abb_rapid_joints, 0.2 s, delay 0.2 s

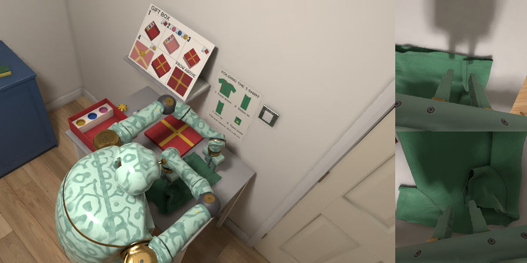R joints 102 -18 -102 89 118 -94 116, 335 157 842, 0 -1 -100, 31 -95 1, 28. L joints 112 29 -120 82 -95 73 -135, 584 172 837, 3 -9 -100, 31 -95 9, 28. Torso joints 241. Base. Camera 20 -467 2097, 36 53 -77, 91 -38 16
T_ROB_R: MoveAbsJ [101.8,-17.6,-102.2,88.6,118.1,-93.9,116.4], vmax, fine, tool0;
T_ROB_R: g_MoveTo 28.5;
T_ROB_L: MoveAbsJ [111.8,29.0,-119.8,82.0,-94.8,72.8,-135.3], vmax, fine, tool0;
T_ROB_L: g_MoveTo 28.5;
Set_torso [241.1];
Set_base [0.0,0.0,0.0];

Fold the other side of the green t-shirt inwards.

T_ROB_R: MoveAbsJ [102.5,-17.0,-101.4,89.5,118.4,-93.7,116.6], vmax, fine, tool0;
T_ROB_L: MoveAbsJ [112.9,28.4,-120.2,82.3,-94.9,74.3,-135.3], vmax, fine, tool0;
Set_base [0.1,-0.2,0.0];
